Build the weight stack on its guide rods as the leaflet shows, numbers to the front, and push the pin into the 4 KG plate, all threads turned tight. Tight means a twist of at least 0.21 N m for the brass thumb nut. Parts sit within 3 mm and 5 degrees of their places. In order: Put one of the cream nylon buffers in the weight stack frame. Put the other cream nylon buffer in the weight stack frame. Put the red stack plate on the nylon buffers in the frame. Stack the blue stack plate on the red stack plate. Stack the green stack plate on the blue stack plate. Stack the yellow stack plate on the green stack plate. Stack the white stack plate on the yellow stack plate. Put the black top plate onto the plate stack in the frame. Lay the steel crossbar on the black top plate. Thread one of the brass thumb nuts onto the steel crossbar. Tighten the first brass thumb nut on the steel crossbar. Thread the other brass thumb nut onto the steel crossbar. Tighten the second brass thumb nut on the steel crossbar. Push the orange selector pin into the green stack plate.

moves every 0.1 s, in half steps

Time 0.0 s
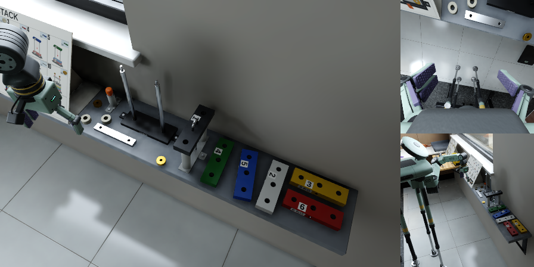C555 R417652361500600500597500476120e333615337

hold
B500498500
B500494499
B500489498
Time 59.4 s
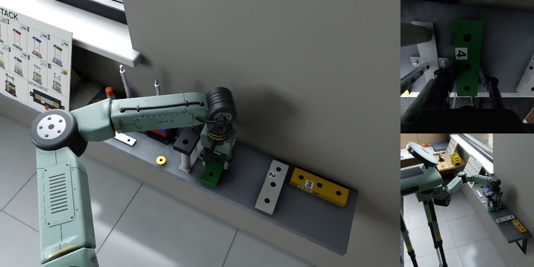C555 R522690360504600498592495461050e431634341

R508406498502496499500e511450496
R513382495502494499500e518440494
R517372497502492499500e524436493
R514372496500490500500e527438491
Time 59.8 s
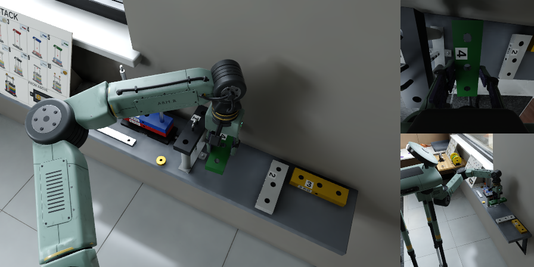C555 R524667359504600498594495465050e434624341

R511370496500488500500e526430485
R505370497502484499500e522432482
R497372499502480499500e517434478
R487376501503474501500e510436473
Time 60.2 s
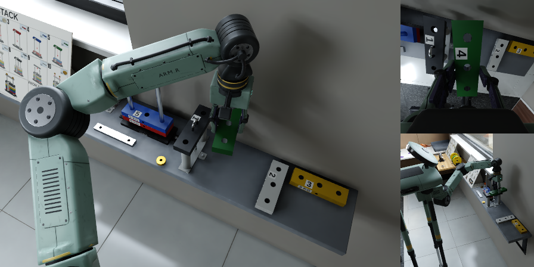C555 R525641359504600498597496478050e439610337

R465392504501466502500e493444469
R444410507500458500500e471452466
R420446517500448500500e446468464
R402472530501442502500e429482463
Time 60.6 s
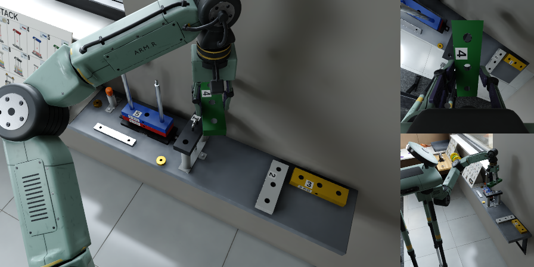C555 R512627361504600500599496511050e434600330

R395490546501436502500e428492464
R395496557500434500500e439494467
R396500568500432500500e449496469
R400500575503434501500e462496476
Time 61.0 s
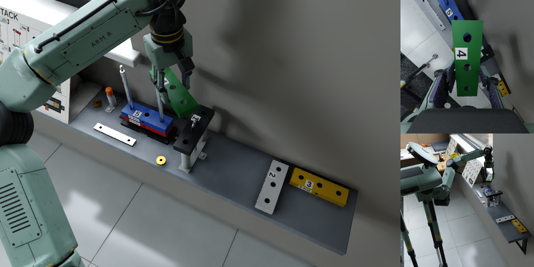C555 R490627374504600501582496556050e421599324

R410498576503438501500e476498484
R416500575503440501500e488498491
R427500569501448502500e498500497
R445498553502460499500e503498501
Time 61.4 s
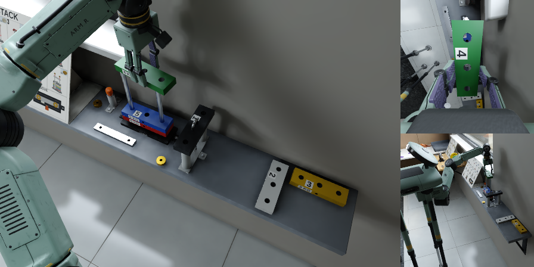C555 R473628389503600503554496584050e417599322

R462496538503472501500e503498501
R478494525503482501500e504498500
R492494510501492502500e504498500
Re504498500
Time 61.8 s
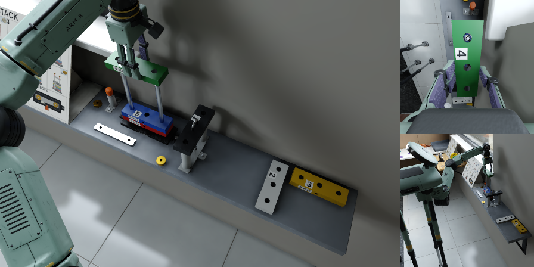C555 R468629394502600504543496590050e418600322

hold
hold
R500492500
hold
R502496499
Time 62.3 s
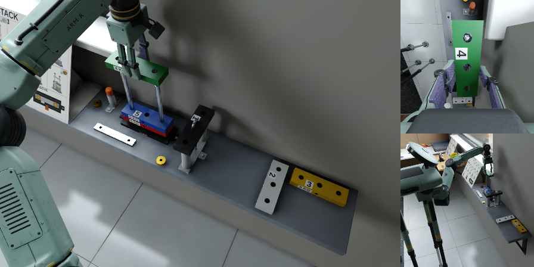C555 R468629394502600504543496590050e418600323

R503502498502502503500
R503508498503502505500
R502510499
R499512498
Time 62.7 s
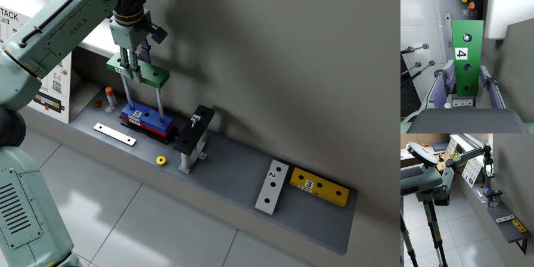C555 R469631394500600505544496590050e418600323

R499514498
R502514499e492506498
R502512499e495502499
R499506498e496500498
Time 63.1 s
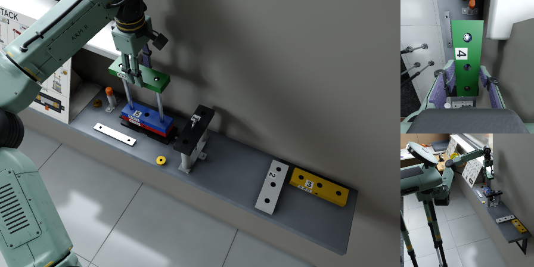C555 R469635394500600505544496590050e416602323

Re498500497
hold
hold
hold
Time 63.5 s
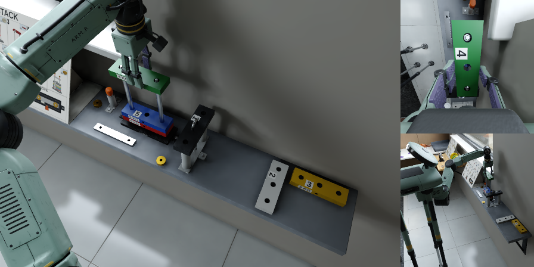C555 R469636394500600505544496590050e416602323

hold
R499518498502500499500
R499546498503500498500e477520497
R499566498502500496500e470528497
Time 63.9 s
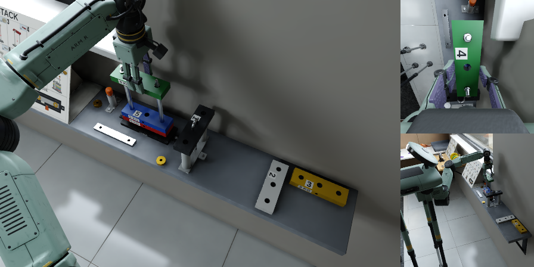C555 R469643394501600506544494590050e413604322

R501572497502500496500e470532497
R501572497504500495500e471534498
R499572498e473534497
R500572500503500498500e479532501
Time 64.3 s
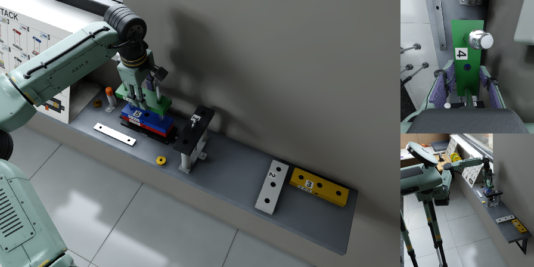C555 R469660393504600508544491589050e407612322

R500572500e482534501
R500558500e488528503
R502544499e492522502
R500528500e496512500
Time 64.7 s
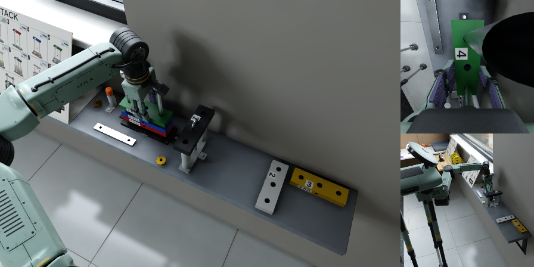C555 R469673393504600509544490589050e404618323

R500518500e498506501
R500504500e498502501
R502498499
hold
hold
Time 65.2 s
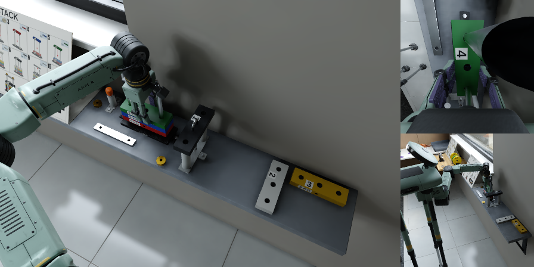C555 R469675393504600509544490589050e404620323

R502498499502500499510
R500496500
R499494498
R499492498
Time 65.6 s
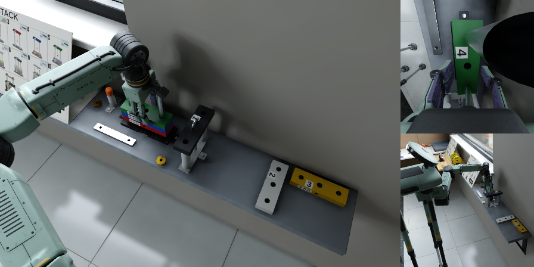C555 R469674393505599509544490589060e404619323

R498478497
R493462488e497476488
R480462463e480472470
R471470436498500501496e460478452
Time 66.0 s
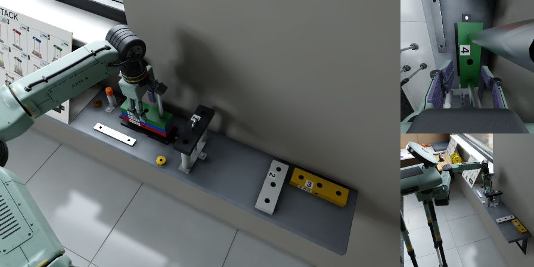C555 R467668390504599509544490589060e402616320

R474470416e452498450
R493466409e457510458
R531464410e481496476
R569464415e510474497
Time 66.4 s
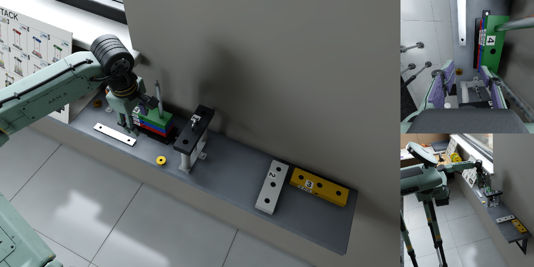C555 R466661372504599510544489589056e394615311

R595468421e532476523
R604476429e546496547
R612486438
R619496446
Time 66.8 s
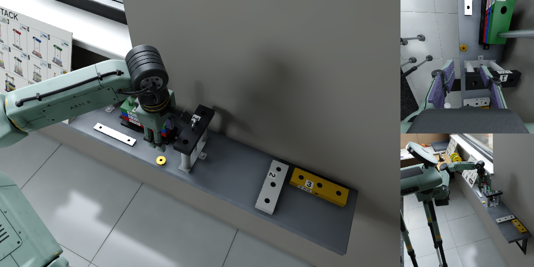C555 R487656357504599509544490589056e403611318

R622506456e584488560
R625514464e597510570
R624522474
R623528481497502499500
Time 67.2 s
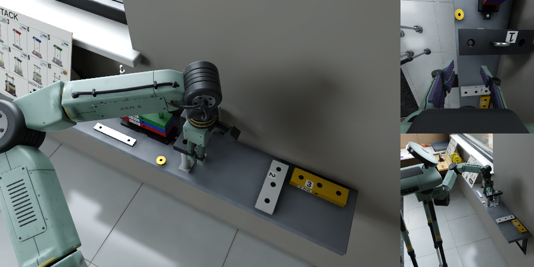C555 R513659350504600509544491589056e422611331

R625532487
R624536490e614504535
R622538491e613506526
R622536491e616510520
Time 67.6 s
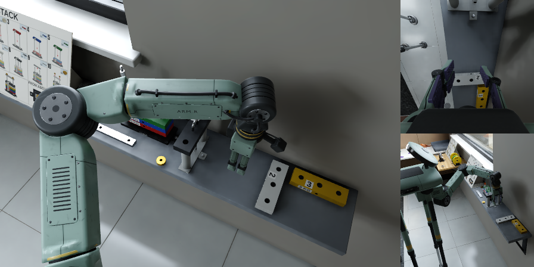C555 R539666347503600507544492589056e447612339

R622534491e618516514
R625534491e617520505
R626532489e621522496
R624530490e618524488
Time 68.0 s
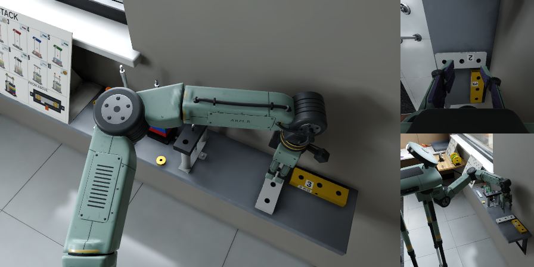C555 R565673345503600507544492589056e472616341

R623526488e618524479
R620524487e615526471
R604520487e599524467
R583514491e581520468
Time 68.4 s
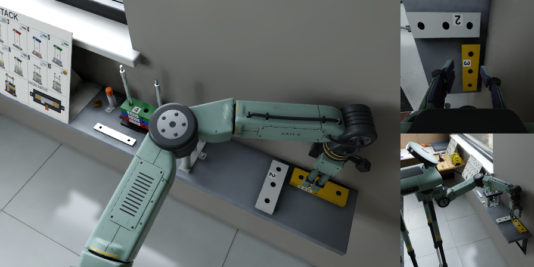C555 R589678342503600507544492589056e497621335

R559510493501502497500e557516475
R537506497e536508483
R519502500
R505500501
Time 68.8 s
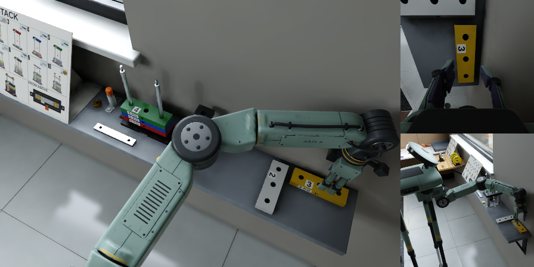C555 R598679340503600507545492589056e506623331

R501500502500500500500
hold
hold
hold
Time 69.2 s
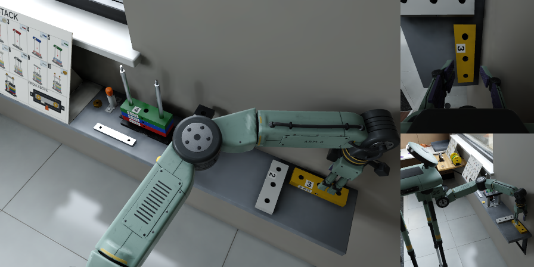C555 R598679341503600507545492589056e506623331

R497520499
R497540499
R498550501
R500546500
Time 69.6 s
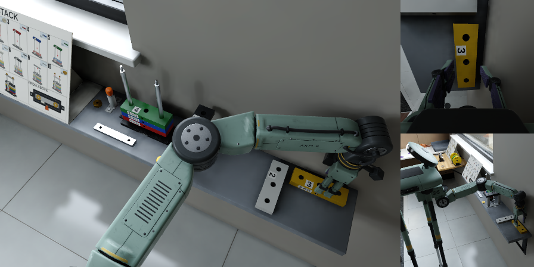C555 R598686341503600507545492589056e506627332

R500542500
R500536500e495510503
R500522500
hold
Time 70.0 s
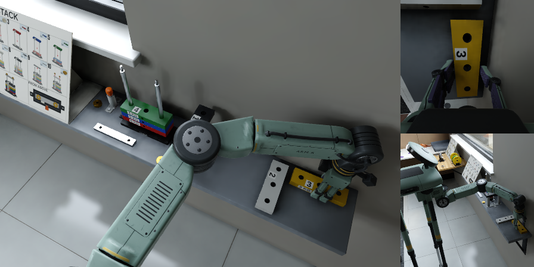C555 R598693340503600507545492589056e505629333

hold
R500500500500498500483
hold
hold
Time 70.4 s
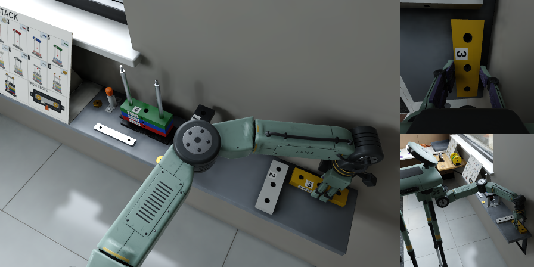C555 R598693340503600507544492589050e506629333

hold
hold
hold
hold
hold
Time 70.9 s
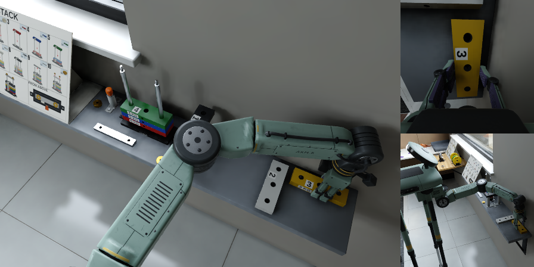C555 R598693340503600507544492589050e506629333

R497472502
R488444503
R460422507
R429412509e430448523
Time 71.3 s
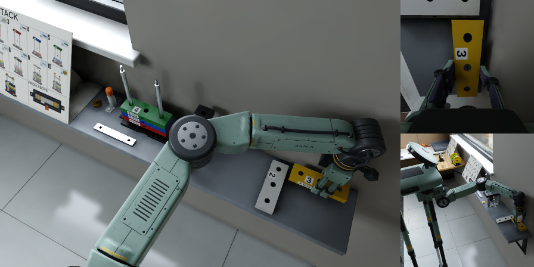C555 R594685341504600507544492589050e502625334

R408414517500500500500e410444525
R402412523e406448521
R398414528e404454515
R402416530e407456508
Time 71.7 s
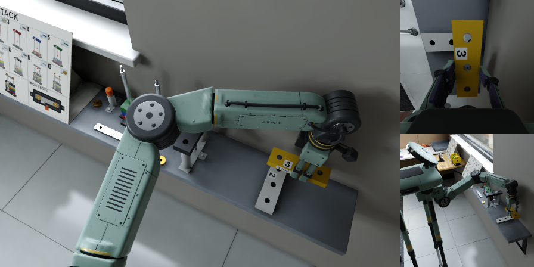C555 R574668346504600507544492589050e482615339

R404416534e415458501
R404414538e415462497
R403414543e419466492
R406416546e428468489
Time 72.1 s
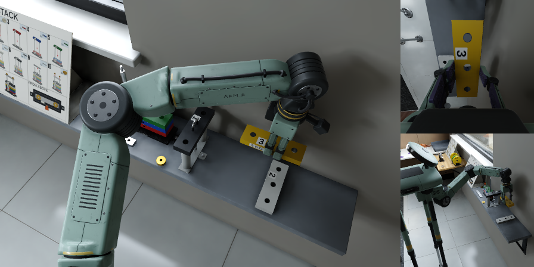C555 R554652353504600507545492589050e464608339

R408416552e434470486
R407418555e438474485
R405426559e441478483
R402434558e440482482
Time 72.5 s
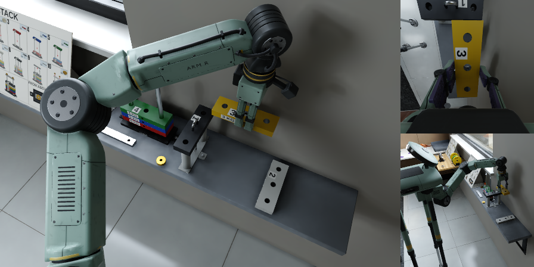C555 R535637365504600507545492589050e450603336

R394444556e439488483
R391454555e436494482
R384464555501498502500e433500481
R384474552e438502481
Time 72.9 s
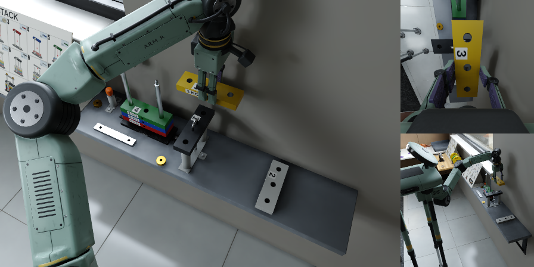C555 R512628376504600507544492589050e436602332

R383482550e439504480
R381488547e439508480
R380494545e441512479
R390498542e451510480
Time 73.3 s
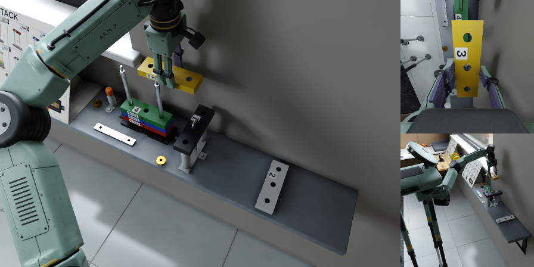C555 R487627387504600507544492589050e423604328

R402502535500498500500e458512483
R421502528e469508486
R446500518
R468498509
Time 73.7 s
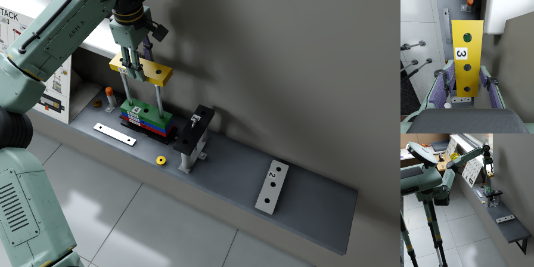C555 R470629393504600506543492590050e416607326

R486496504
hold
hold
R502492499501500502500
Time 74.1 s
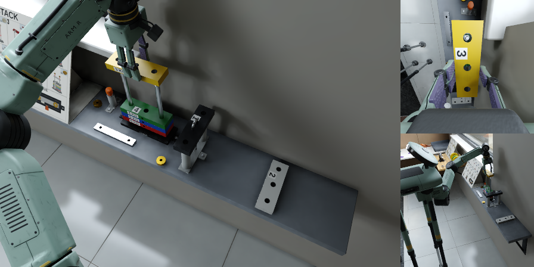C555 R468629394504600507543492590050e415607325

hold
R501494497499500503500
R502494499499500505500
R502494499500500507500
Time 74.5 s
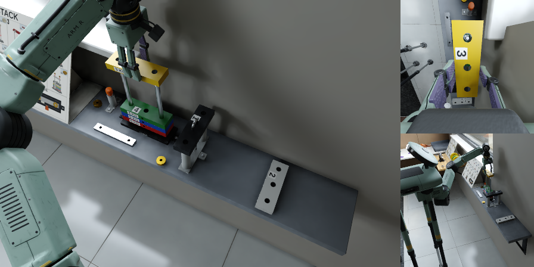C555 R469629394502600506544494590050e416607326

R502496499500500507500
R503498498498500508500
R503500498
R502506499499500503500
